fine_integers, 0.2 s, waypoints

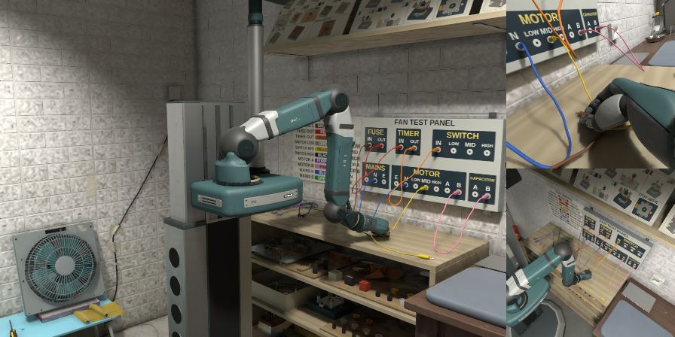R 194 521 12, -34 75 -57, 91 41 0, 0, tips 16 37 124, 16 58 126, 7 44 71. Base. Camera 1079 -827 457, -75 65 -14, 65 76 -1
19366,52083,1176,-12235,-18921,-6405,0,1640,3713,12447,1572,5831,12552,662,4388,7149,0,0,0

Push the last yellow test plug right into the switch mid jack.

19297,52012,1158,-12259,-18942,-6337,0,1631,5191,11967,1790,4329,12019,667,4405,6571,-7,0,9
